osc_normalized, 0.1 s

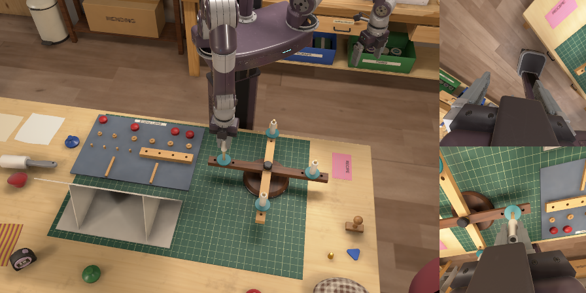R 345 -280 186, -1 0 -100, -58 -81 0, 21. L 285 345 313, 0 0 -100, 0 -100 0, 94. Base. Camera 1168 -665 1311, -57 25 -78, 42 91 -1

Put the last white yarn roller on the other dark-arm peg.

[0.000, 0.003, -0.053, 0.000, 0.000, 0.000, 0.99, 0.000, 0.000, 0.000, 0.000, 0.000, 0.000, -1.00, 0.000, 0.000, 0.000]
